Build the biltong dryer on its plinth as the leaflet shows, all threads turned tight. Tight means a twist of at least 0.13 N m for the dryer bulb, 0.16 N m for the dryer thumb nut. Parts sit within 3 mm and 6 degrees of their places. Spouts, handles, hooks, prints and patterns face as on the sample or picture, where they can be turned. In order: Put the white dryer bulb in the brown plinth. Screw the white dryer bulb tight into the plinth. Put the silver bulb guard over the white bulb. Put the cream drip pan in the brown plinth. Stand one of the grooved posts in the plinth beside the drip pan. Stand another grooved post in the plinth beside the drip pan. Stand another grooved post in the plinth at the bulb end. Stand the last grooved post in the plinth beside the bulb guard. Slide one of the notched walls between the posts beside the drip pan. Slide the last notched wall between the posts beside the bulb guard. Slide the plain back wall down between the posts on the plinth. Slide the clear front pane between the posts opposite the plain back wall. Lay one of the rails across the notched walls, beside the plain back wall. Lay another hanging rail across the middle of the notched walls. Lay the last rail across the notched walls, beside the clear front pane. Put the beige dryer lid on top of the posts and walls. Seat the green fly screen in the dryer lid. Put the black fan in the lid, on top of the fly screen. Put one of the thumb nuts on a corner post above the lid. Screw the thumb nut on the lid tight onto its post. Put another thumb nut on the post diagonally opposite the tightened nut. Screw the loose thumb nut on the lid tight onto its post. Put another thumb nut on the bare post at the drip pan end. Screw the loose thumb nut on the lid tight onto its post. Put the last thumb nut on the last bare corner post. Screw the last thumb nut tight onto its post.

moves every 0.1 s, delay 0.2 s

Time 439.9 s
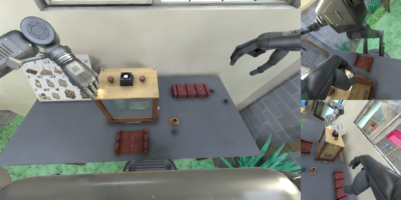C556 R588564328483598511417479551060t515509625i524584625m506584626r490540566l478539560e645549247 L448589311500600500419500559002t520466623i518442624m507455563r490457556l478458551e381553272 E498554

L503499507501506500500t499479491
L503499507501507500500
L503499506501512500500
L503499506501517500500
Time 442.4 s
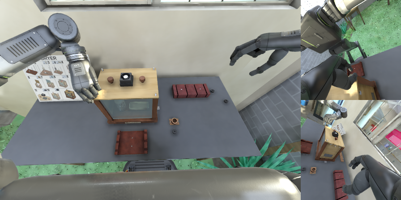C556 R588564328483598511417479551060t515509625i524584625m506584626r490540566l478539560e645549247 L447589310500600499466501594002t526460620i517429626m507458572r490460562l478461556e389552283 E498554

Lt480536502i500501500r500500502
Lt477536501r500500502l501500502
Lt476537501l500500501
Lt475538500
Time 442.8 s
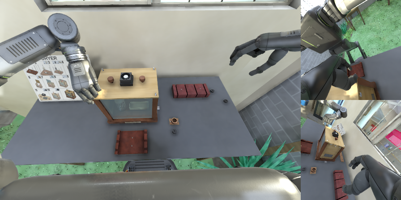C556 R588564329483598511417479551060t515509625i524584625m506584626r490540566l478539560e645549248 L447589310500600499465501594007t524464621i515427626m507457574r490460565l479461558e389552284 E498554

L504502510502492500500t474540499
L505502513502482500500t473541498
L505502514501476499500t475541498
L504501510500475499500t479526496
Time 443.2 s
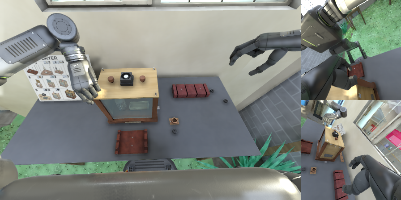C556 R588564329483598511417479551060t515509625i524584625m506584626r490540566l478539560e645549248 L447589310500600499461501592009t521466621i515428625m507457574r490460566l479461559e388552284 E498554

L501499501500475500500t510487502
L499498496501475500500t517476504
L498499496501474500500t516478503e487497480
L498499498500475499500e488496480
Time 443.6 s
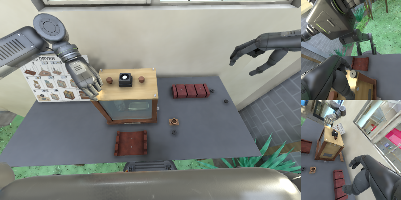C556 R588565328482598511417479552060t515509625i524584625m506584626r490540566l478539560e644549245 L448589311500600500431500572043t499501622i515428625m507457574r490460566l479461560e384552275 E498554

L499499500500475499500t503495500
L500500501500475499500
L500500501500475500500
L499499500500475500500
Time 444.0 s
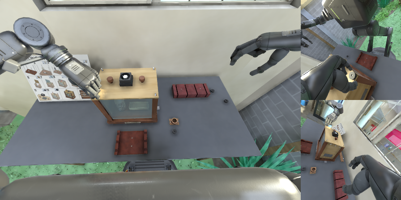C556 R588564328482598511417479552060t515509625i524584625m506584626r490540566l478539560e645549246 L448589311500600500408500540022t514479625i515428625m507457574r490460566l479461560e379551267 E498554

L499499499500475500500
L500500500500475500500
L500500500500476500500
L499499500501475499500
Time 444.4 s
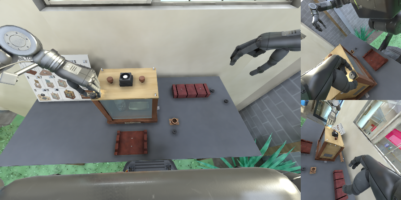C556 R588564328482598511417479552060t515509625i524584625m506584626r490540566l478539560e645549246 L448589311500600500400500502021t515479625i515428625m507457574r490460566l479461559e375551258 E498554

L499499500501483499500
L500499500500493500500
hold
Lt500499500
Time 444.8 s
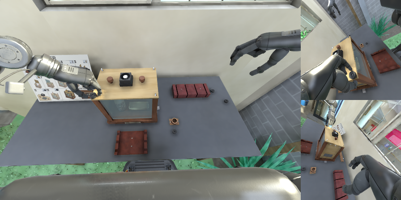C556 R588564328482598511417479552060t515509625i524584625m506584626r490540566l478539560e645549246 L448589312501600501405501470021t515479625i515428625m507457574r490460566l479461559e372551250 E498554

Lt500497500i500503500
Lt500499500i500500501
Lt500496499i500503499
Lt500501500i500501500
Lt500501500
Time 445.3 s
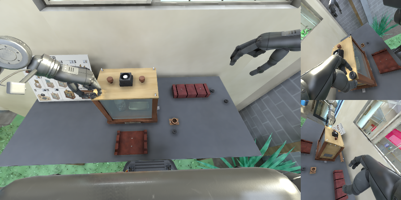C556 R588564328482598511417479552060t515509625i524584625m506584626r490540566l478539560e645549246 L448589312500600500405500468019t515476624i515429626m507457574r490460566l479461559e372551250 E498554

Li500499500
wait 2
Lt500499500
Lt500495500i500503500
hold
Lt500495500i500503500
Lt500496500i500504500
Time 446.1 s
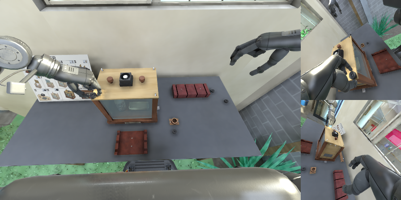C556 R588564328482598511417479552060t515509625i524584625m506584626r490540566l478539560e645549246 L448589312500600500405500468016t515475624i515430625m507457574r490460566l479461559e372551250 E498554

Lt500496500
Lt500501500i500504500
Lt500499500i500501500
Lt501488496i502510497m499500499r500500498l500500499
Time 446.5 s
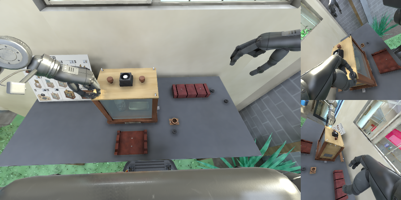C556 R588564328482598511417479552060t515509625i524584625m506584626r490540566l478539560e645549246 L448589312500600500405500468011t515472625i515434625m507457574r490460566l479461560e372551250 E498554

Lt502477492i503520493m500500497r500500497l501500497
Lt503472489i504526490
Lm500500497r500500497l501499497
Lm500500497r500500497l501500497
Lm500500497l500500498
Lm500500497r500500497l500500498
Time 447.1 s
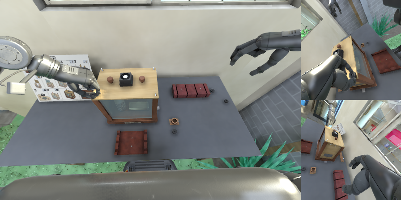C556 R588564328482598511417479552060t515509625i524584625m506584626r490540566l478539560e645549246 L448589312500600500405500469008t515469624i515436625m507457571r490460563l479461557e373551250 E498554

hold
L500499501500506500500m500500497r500499497l500499498
L500499501500515500500e502497509
L500499501500519500500m500500497l500499498
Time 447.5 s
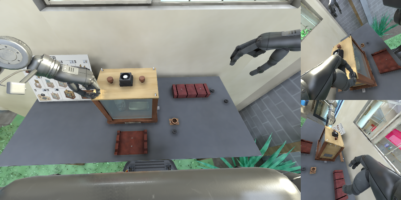C556 R588564328482598511417479552060t515509625i524584625m506584626r490540566l478539560e645549246 L448589312500600500405500469008t515469624i515436625m507457567r490460559l479461554e372551250 E498554

L500499500500520500500t501474490m500499498r499499498
L500499500499520500500
L500500499499520500500
L500500499500521500500t496475490i505526489m500499499r500498499l500499499
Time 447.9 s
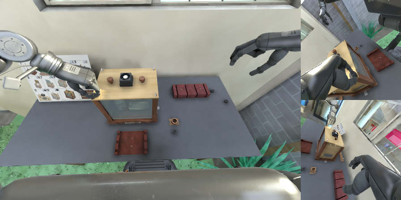C556 R588564328483598511417479552060t515509625i524584625m506584626r490540566l478539560e645549246 L448589312500600501400500494008t519469624i515436625m507456564r490459557l479459552e374550255 E498554

L499499498500521501500
L499499497500517501500t492475490
L499500497500511500500t490476490
L499499498500508500500
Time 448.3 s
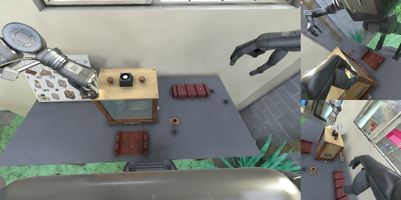C556 R588565328482598511417479552060t515509625i524584625m506584626r490540566l478539560e645549246 L448589312500600500403500524008t524468624i515435625m507455563r490457556l478459551e377551263 E498554

L499499501500507500500
L500499502500507500500t492477490i505526489
L500499503500507500500
L500499502500511501500
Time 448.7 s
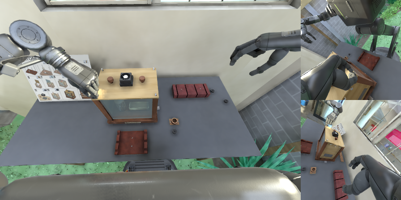C556 R588564328483598511417479552060t515509625i524584625m506584626r490540566l478539560e645549246 L448589311501600500407501537006t521467623i515437625m507455563r490457556l478458550e378552266 E498554

L500499502500516501500t491477491e507497513
L501499503500515500500
L501499503501511500500t489478491
L500499503501508500500
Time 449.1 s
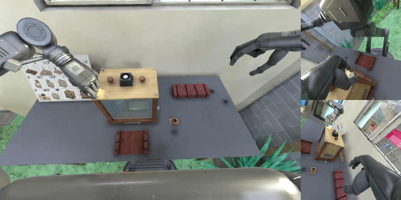C556 R588564328483598511417479552060t515509625i524584625m506584626r490540566l478539560e645549246 L447589311500600499415500552005t521466623i515437625m507455563r490457556l478458550e380552270 E498554

L500499503500507500500
L501499503500507500500t486479491i505527488
L502499505501506500500
L503499506501510500500i504523490
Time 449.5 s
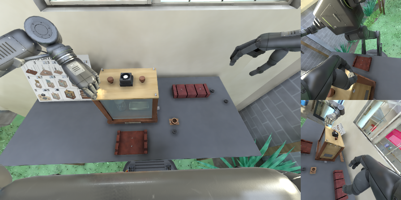C556 R588564328483598511417479551060t515509625i524584625m506584626r490540566l478539560e645549247 L447589311500600499423501564003t521465623i516439624m507455563r490457556l478458550e382552273 E498554

L504499506501516500500
L504499506501519500500t499477490i503522491
L505499506501520500500
L504499505501516500500e510496513
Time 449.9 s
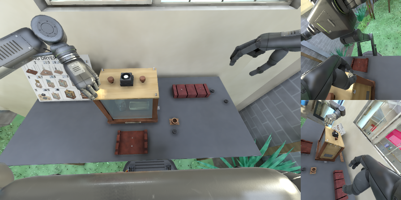C556 R588564328483598511417479552060t515509625i524584625m506584626r490540566l478539560e645549247 L447589311500600499435501576001t520464623i516440624m507455563r490457556l478458550e385552277 E498554

L503499504501511500500
L502499504501508500500
L502499504501506500500i501523489
L502499504501506500500
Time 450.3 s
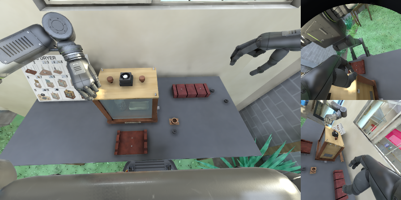C556 R588564328483598511417479552060t515509625i524584625m506584626r490540566l478539560e645549246 L447589311500600499455501589000t527456620i519441624m507455563r490457556l478458550e388551281 E498554

L502499505501506500500
L502499505501504500500
hold
hold
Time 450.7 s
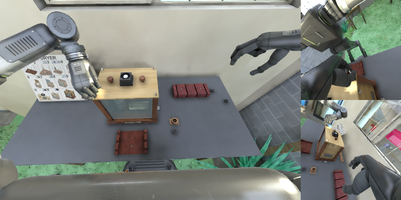C556 R588564328483598511417479552060t515509625i524584625m506584626r490540566l478539560e645549247 L447589311500600499464501593000t527450618i516441624m507455563r490457556l478458550e389551283 E498554

L500500502500500500500
hold
hold
hold
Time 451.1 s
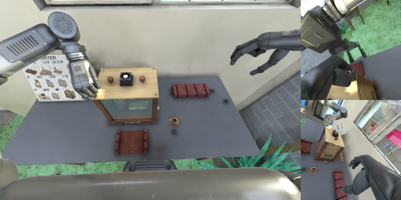C556 R588564328483598511417479551060t515509625i524584625m506584626r490540566l478539560e645549247 L447589310501600499466501594000t526449617i516442624m507455562r490457556l478458550e389551283 E498554

Lt495493498i504521491
Lt493501501i502513495m500500502r500501502l500501501
Lt490517506i500498500m500502507r500502506l501501503
Lt489529507i499487502m499501508r500501506l501502507
Lt488532507i499485502r500502508l501501505
Lt486536506i499487501m500500502r500501505l500501503
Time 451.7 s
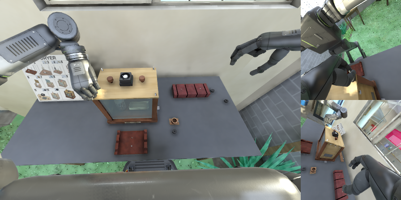C556 R588564328483598511417479551060t515509625i524584625m506584626r490540566l478539560e645549247 L447589310500600499467501594000t526450618i516441624m507456567r490459559l478459553e389551283 E498554

Lt484539505i499495500m500500502r500501503l500500502
Lt484533502i500499500m500500502r500500501
Lt495508500m500500502r500500501l500500502
Lt503492500i500501500m500500502
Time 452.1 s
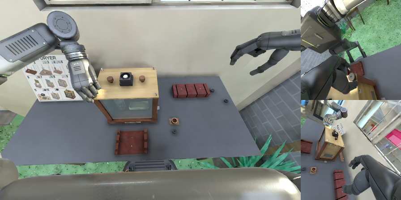C556 R588564328483598511417479552060t515509625i524584625m506584626r490540566l478539560e645549246 L447589311501600499466501594029t513485624i515427625m506456571r490460565l478461557e389551283 E498554

L499499498t506487501m500500502
Lt505490500
Lt502495500l501500501
hold
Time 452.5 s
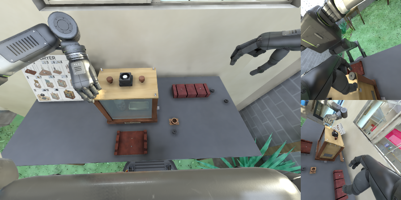C556 R588564328482598511417479552060t515509625i524584625m506584626r490540566l478539560e645549246 L447589311500600499466501594025t514482624i515427625m506457574r490460566l478461559e389551283 E498554

L499499500500498500500
L500499501500489500500
L501499502501479500500
L500499502501475500500
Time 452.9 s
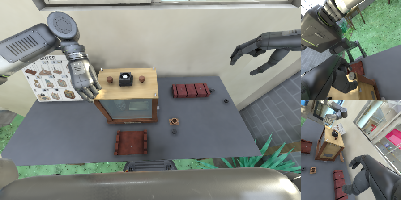C556 R588564328482598511417479552060t515509625i524584625m506584626r490540566l478539560e645549246 L447589311500600499463501593022t515479624i515427625m506456574r490460566l479461560e389551283 E498554

L499499501500475500500
L499499500500475500500
L499499499500475500500e487497481
L499500499500475500500
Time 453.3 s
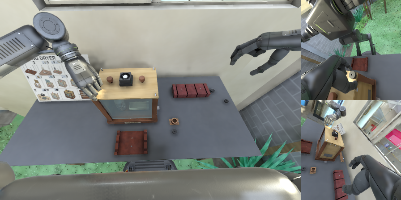C556 R588564328482598511417479552060t515509625i524584625m506584626r490540566l478539560e645549246 L448588312500600500432500573022t515479624i515427625m506456574r490460566l479461560e385552277 E498554

L499499500500475499500
L500499500500475499500
L500500499500475500500
L499500499501475500500
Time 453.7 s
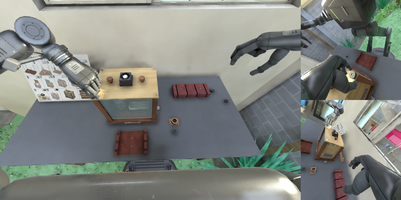C556 R588564328482598511417479552060t515509625i524584625m506584626r490540566l478539560e645549246 L448588312500600499409500542022t515479624i515427625m506456574r490460566l479461560e380551269 E498554

L499499500501475500500
L500499500500475500500
L500499500500475500500
L500499500500475499500e494495481
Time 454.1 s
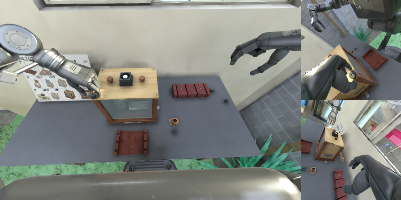C556 R588564328482598511417479552060t515509625i524584625m506584626r490540566l478539560e645549246 L448588312500600500400500505022t515479624i515427625m506456574r490460566l479461560e375551259 E498554

L500500500500477499500
L499500500500486500500
hold
L500499500
